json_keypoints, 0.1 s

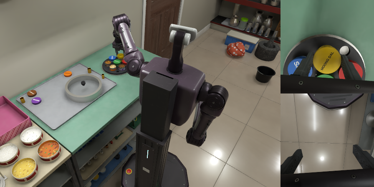R 364 -89 731, 0 0 -100, 0 100 0, 110. L 483 624 868, 16 2 -99, 14 -99 0, 58. Base. Camera -797 -281 1851, 65 36 -67, 51 -86 3
{"right": {"points": [364.2, -88.4, 851.3, 363.9, -153.7, 731.5, 363.9, -23.7, 731.2]}, "left": {"points": [464.3, 621.7, 986.1, 488.6, 585.5, 867.7, 477.6, 663.0, 867.6]}, "base": [0.0, 0.0, 0.000]}

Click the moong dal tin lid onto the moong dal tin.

{"right": {"points": [363.9, -88.4, 851.5, 363.8, -153.5, 731.6, 363.8, -23.5, 731.4]}, "left": {"points": [464.2, 622.3, 977.1, 488.1, 591.4, 858.7, 478.4, 658.8, 858.7]}, "base": [0.0, 0.1, 0.000]}
